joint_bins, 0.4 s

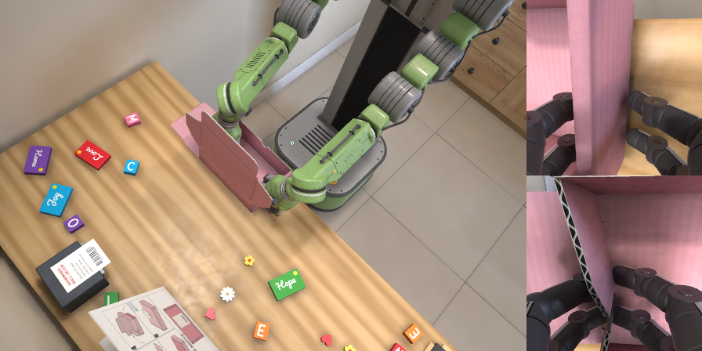R joints -12 36 35 17 28 -105 -44, 656 -96 17, 5 -8 -100, 0 100 -8, 0, tips 19 -8 146, 18 5 145, -18 2 143, -18 -11 145. L joints 1 46 25 13 54 -103 -62, 672 115 27, -1 -37 -93, 1 93 -37, 21, tips 18 17 147, 18 -20 147, -18 -20 147, -18 18 146. Torso joints 701. Base. Camera 1129 355 1140, -40 -24 -89, -70 70 13

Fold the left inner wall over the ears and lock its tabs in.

128 128 132 124 127 129 127 0 128 128 128 128 128 128 128 128 128 128 128 128 128 127 126 135 130 123 131 30 128 124 128 128 124 128 128 128 128 128 124 128 127 128 128 128
